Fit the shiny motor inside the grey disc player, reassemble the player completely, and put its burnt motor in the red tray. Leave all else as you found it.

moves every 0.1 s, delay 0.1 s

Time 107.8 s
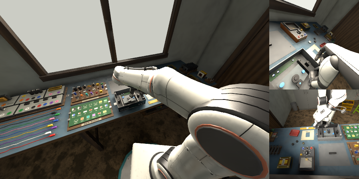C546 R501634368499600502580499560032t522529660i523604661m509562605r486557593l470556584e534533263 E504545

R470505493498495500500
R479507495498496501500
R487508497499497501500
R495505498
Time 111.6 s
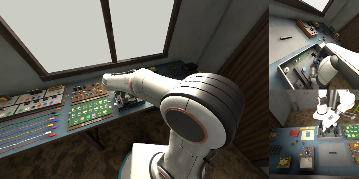C546 R486645368500600500575500566008t524543655i526584658m509562598r486558587l470557579e525535273 E504545

R501497500
R501493500
R501487499
R501482499
R506481502
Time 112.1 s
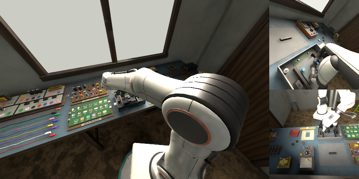C546 R486642368500600500575500566008t524543655i526584658m509562598r486558586l470557578e526534271 E504545

R514483507
R523486512
R530490516
R536494519
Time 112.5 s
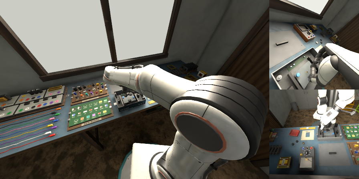C546 R491635371500600499575501566008t524543655i526584658m509562598r486558586l470557578e529534269 E504545

R540497522
R544499523
R546499524
R548499526
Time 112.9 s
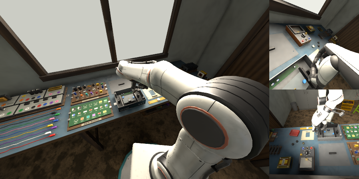C546 R508634380499600499575502566008t524543655i526584658m509562598r486558586l470557578e532533269 E504545

R548499526
R548500526
R548499526
R548500525
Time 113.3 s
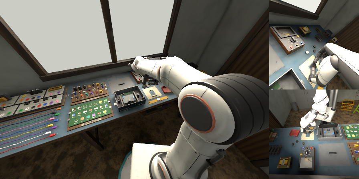C546 R528634392499600498575502566008t524543655i526584658m509562598r486558586l470557578e534534273 E504545

R548499525
R547502525
R546505525
R542512522
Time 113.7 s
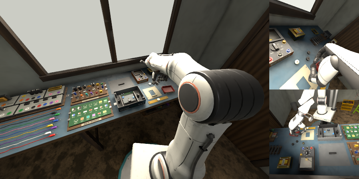C546 R549634403499600498575502566008t524543655i526584658m509562598r486558586l470557578e536536281 E504545

R535519518502501499500
R524524512
R513525507
R505522503
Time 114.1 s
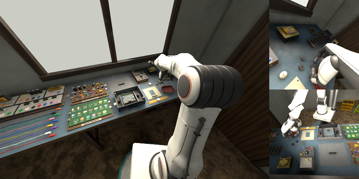C546 R564642411499600498575502566008t524543655i526584658m509562598r486558586l470557578e539539290 E504545

R501518500
R500511498501500499500
hold
hold
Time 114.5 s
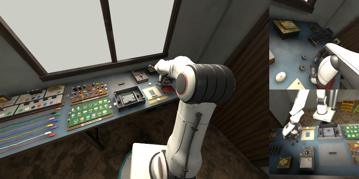C546 R565650412500600499575501566008t524543655i526584658m509562598r486558586l470557578e540540294 E504545

hold
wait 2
R500501500
R499502500
R500502499
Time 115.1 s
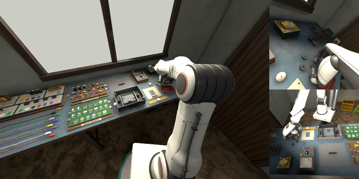C546 R565650412500600500576500566008t524543655i526584658m509562598r486558586l470557578e540541294 E504545

R500501499
R500502499
R500502499
R500499499
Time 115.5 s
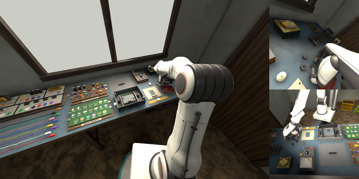C546 R565651412500600500575500566008t524543655i526584658m509562598r486558586l470557578e540541295 E504545

hold
hold
hold
hold
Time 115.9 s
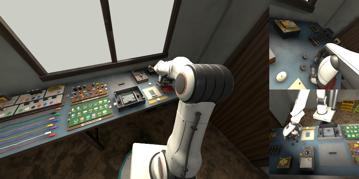C546 R565651412500600500576500566008t524543655i526584658m509562598r486558586l470557578e540541294 E504545

hold
R500498499t501504499i500497498
Rt500501500i500499500
Rt500499500i500501500
Rt500498500i500502500
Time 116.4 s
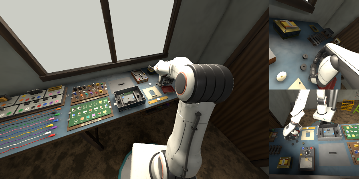C546 R565651412500600500576500566008t524543656i526584658m509562598r486558586l470557578e540541294 E504545

Rt500497500i500503500
R501497499t500497500i500504500r500500501
R501490499500499500500i499506499m500500504r500500503l500500502
R499482498500498500500t500501499i499504499m500500506
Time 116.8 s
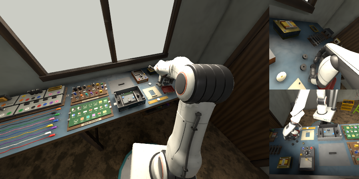C546 R565650412500600499575500566013t524540655i526588658m509562598r486558587l470557578e540541294 E504545

R494473495501496500500m500500506r500500503l500500502
R487468491501493500500r500500503l500500502
R477471485501488500500t500501500m500500502r500500503l500500502
R468480480500483500500r500500503l500500502
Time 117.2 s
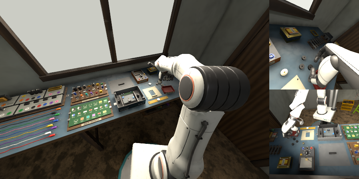C546 R561638410500600501569499572014t524541655i525591657m509562604r486558591l469557582e539538287 E504545

R464487477500482500500l501499501
R462493475501481500500l501499501
R462498475501481501500r500499501l501499501
R462499475501482501500l501499501
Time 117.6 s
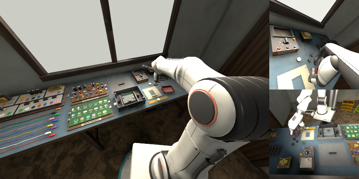C546 R545634400501600502546497589013t524542655i525591657m509561605r486558593l469556583e538534272 E504545

R461499475501482501500
R461500476500481501500
R462500476500481501500
R461500475500481501500
